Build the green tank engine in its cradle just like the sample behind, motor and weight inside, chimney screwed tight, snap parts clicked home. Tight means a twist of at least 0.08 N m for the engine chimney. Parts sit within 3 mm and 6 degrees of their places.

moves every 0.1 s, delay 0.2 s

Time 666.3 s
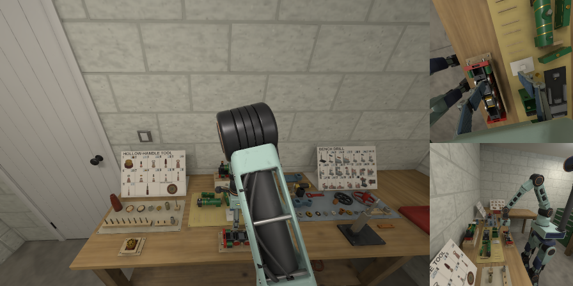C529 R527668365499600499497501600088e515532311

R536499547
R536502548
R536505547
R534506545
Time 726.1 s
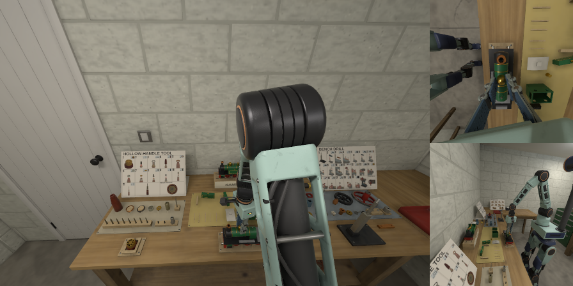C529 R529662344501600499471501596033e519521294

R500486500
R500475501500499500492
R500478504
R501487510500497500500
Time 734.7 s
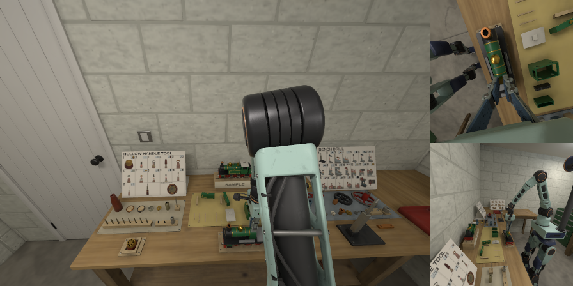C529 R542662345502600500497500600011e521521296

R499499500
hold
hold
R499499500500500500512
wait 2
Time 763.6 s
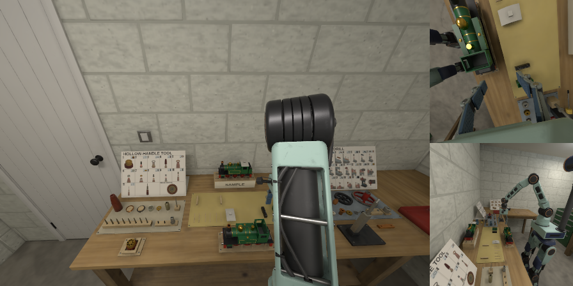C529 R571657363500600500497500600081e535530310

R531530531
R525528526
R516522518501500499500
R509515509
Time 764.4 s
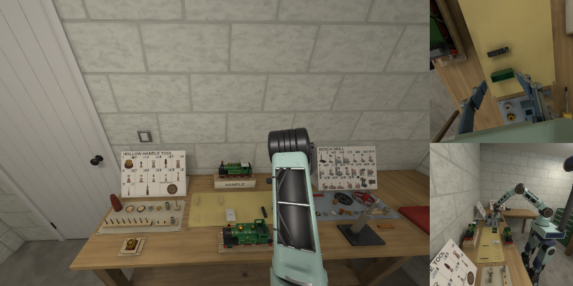C529 R588676381500600500497500600081e546550327

hold
R500501500
hold
hold
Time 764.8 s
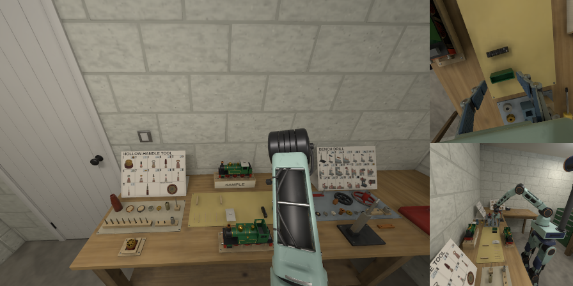C529 R588677381500600500497500600081e546550327

hold
R500505501
R500510502
R500511502
R501509501
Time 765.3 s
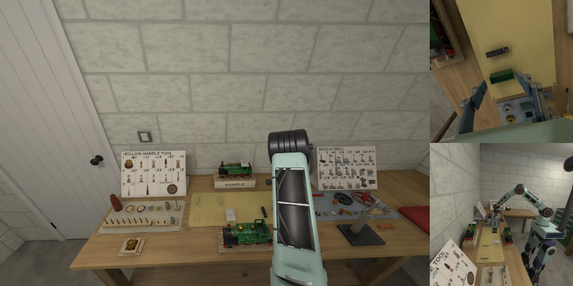C529 R588679381500600500497500600081e547551328

R500510500
R500511500
R500507500
hold
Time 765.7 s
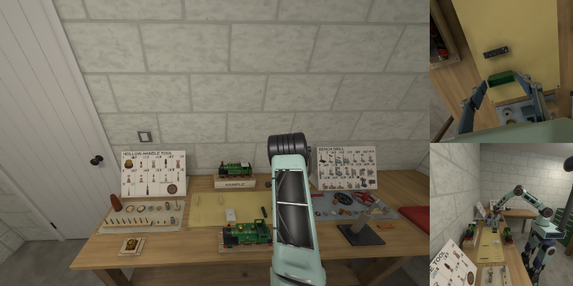C529 R588683381500600500497500600081e547554330

hold
R500500500500499500475
hold
hold
hold
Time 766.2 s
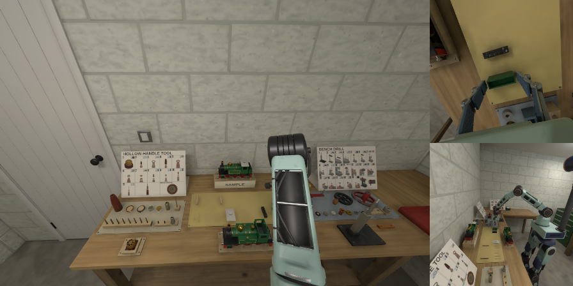C529 R588684381500600500496500600077e548554330

hold
hold
hold
hold
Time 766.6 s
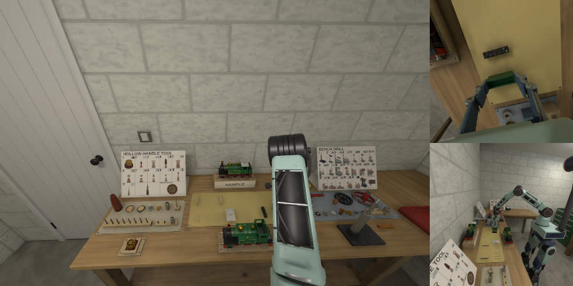C529 R588684381500600500496500600067e548554330

R499497500
R498491498
R489475485
R479461470
R474458462500501500500
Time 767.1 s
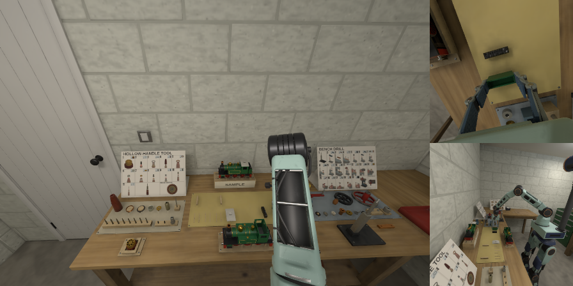C529 R587681380500600500496500600067e545549327

R473462459
R473467460
R472469460498500501500
R473473461
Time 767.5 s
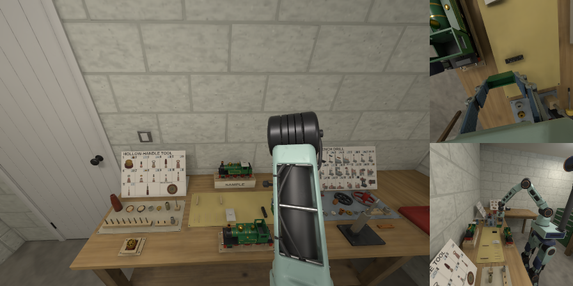C529 R576664364501600502497498600067e537530310

R476480465
R483493474
R489507484
R495522493499501501500
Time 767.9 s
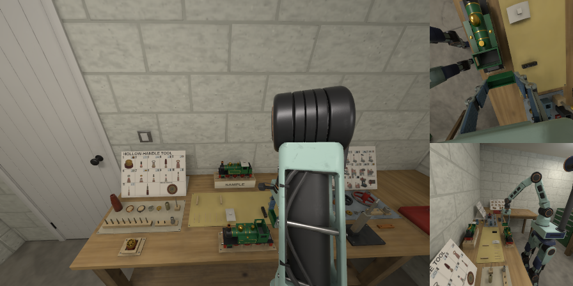C529 R565653348500600501497499600067e532520295

R498531498
R500526499
R500517500500500500500
R500509500
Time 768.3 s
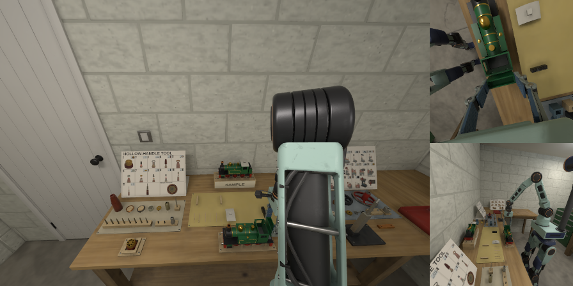C529 R563663345499600500498500600067e533524301

R500506500
R500504500
R500502500
R500501500
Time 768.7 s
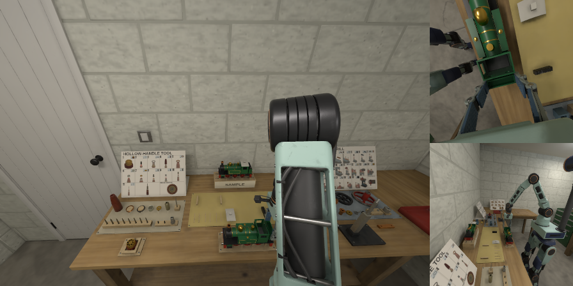C529 R563667345500600500498500600067e534525304

hold
hold
hold
hold
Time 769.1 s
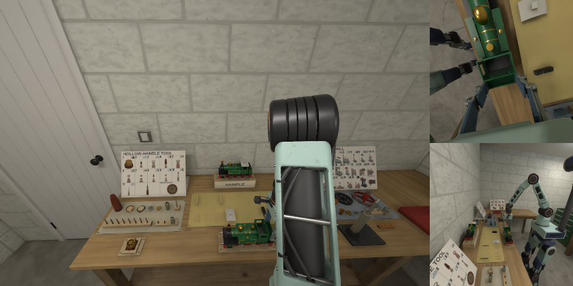C529 R563668345499600500498500600067e534525304

R500500501
R499501501500499499500
R499503501
R500504500
R500504500
R500504500
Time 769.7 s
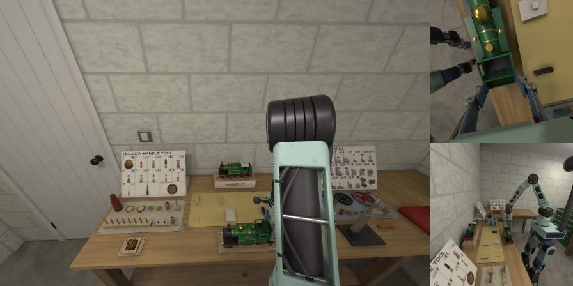C529 R563669345500600500497500600067e534526305

R500504500
R500504500
R500503500
hold
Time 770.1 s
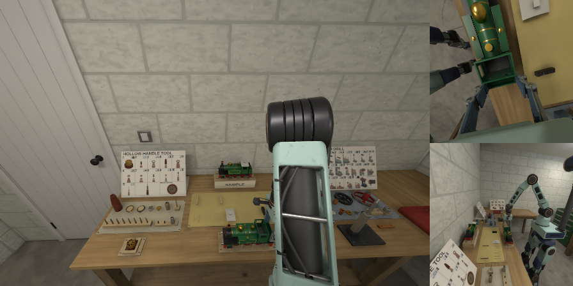C529 R563671345500600500497500600067e534527307

R500500500
hold
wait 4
R500500500500500500510
R500500500500500500507
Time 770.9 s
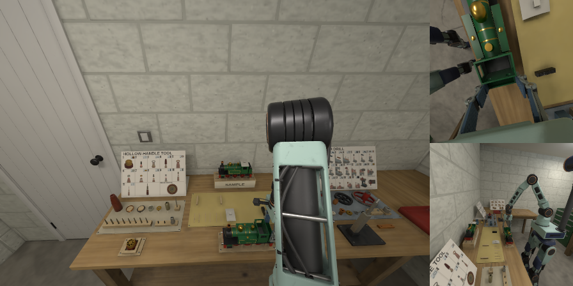C529 R563671345500600500497500600067e534527306

hold
hold
R500497500
R500489500
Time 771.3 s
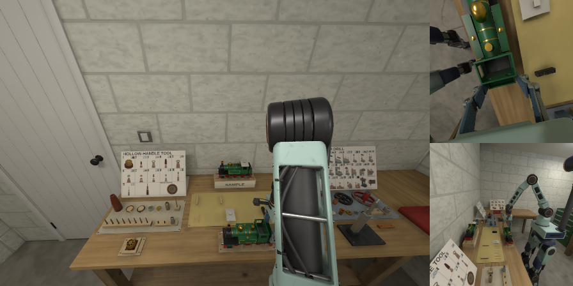C529 R563671345500600500497500600074e534527306

R499480500
R499471500
R501469505
R505474518
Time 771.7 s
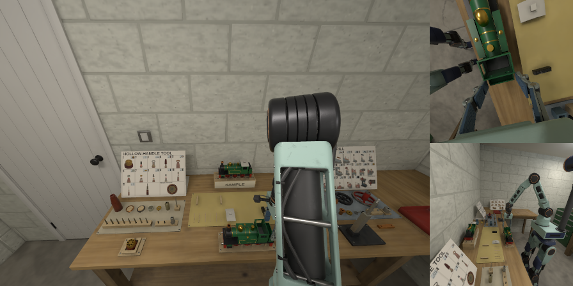C529 R562662345500600500497500600074e532523300

R507484531
R509492541499499500500
R509499542
R508510534
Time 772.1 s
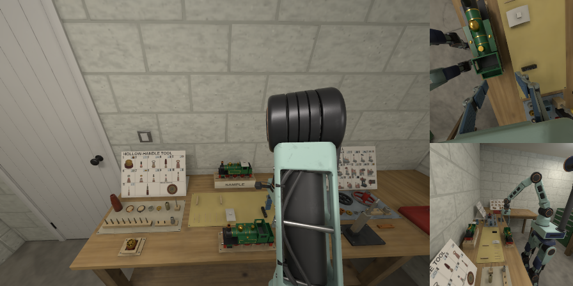C529 R565654358500600500496500600074e531524303

R507522529
R507534531501499500500
R507541533
R506539528
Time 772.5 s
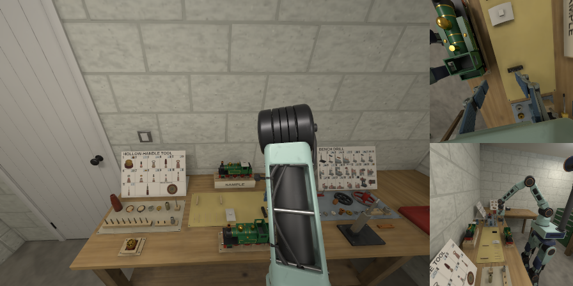C529 R569663372500600499495501600074e534535317

R504531520
R503521511
R502514506
R501507502
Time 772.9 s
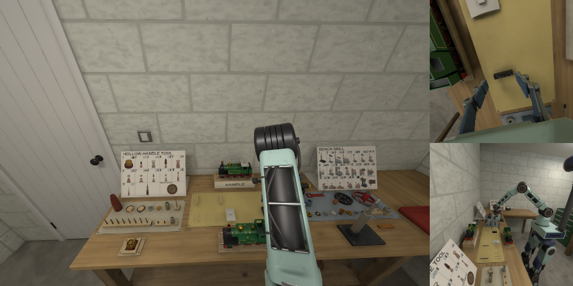C529 R570677381500600499495501600074e536547327

R500504501
R500503500
hold
R500501500
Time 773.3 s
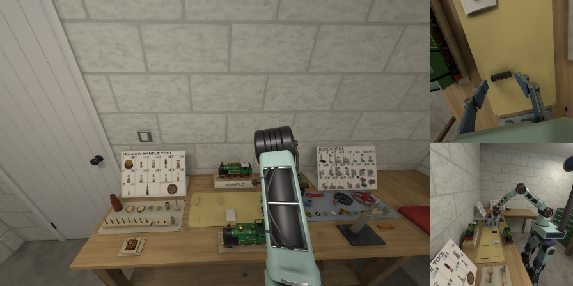C529 R571679382500600500495500600074e537549328

hold
hold
R501507499
R502513499
R501513500
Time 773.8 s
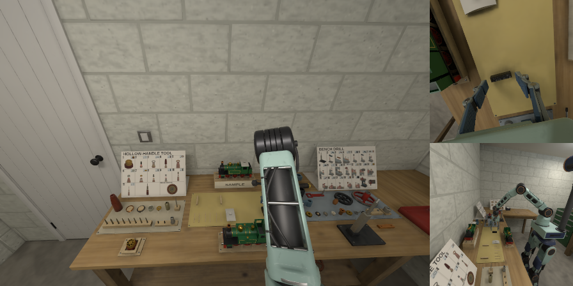C529 R571681382500600500495500600074e537549329

R500510500
R499505500501500500500
R500501500
hold
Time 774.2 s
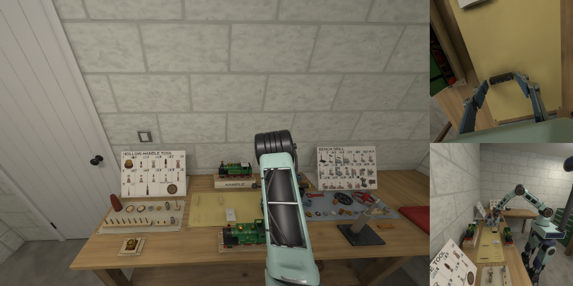C529 R571685382500600500495500600074e538552330

R500500500500500500475
hold
hold
hold
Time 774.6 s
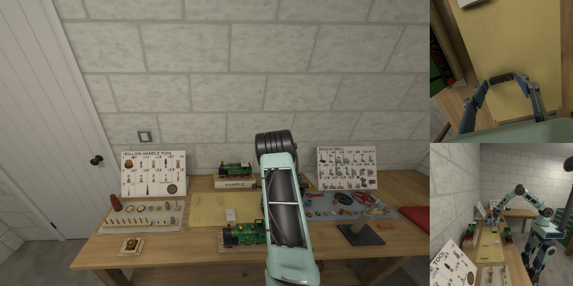C529 R571685382500600500495500600067e538552330

hold
hold
hold
hold
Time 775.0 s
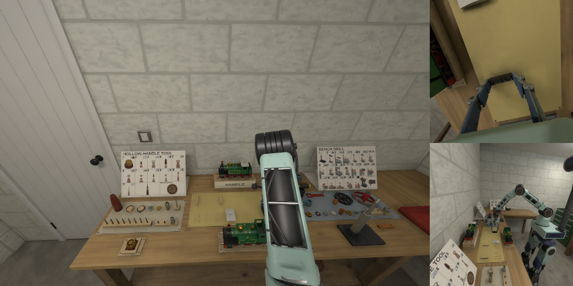C529 R571685382500600500495500600059e538552330

R500497500
R500491498
R498473489
R495455478
R493448472
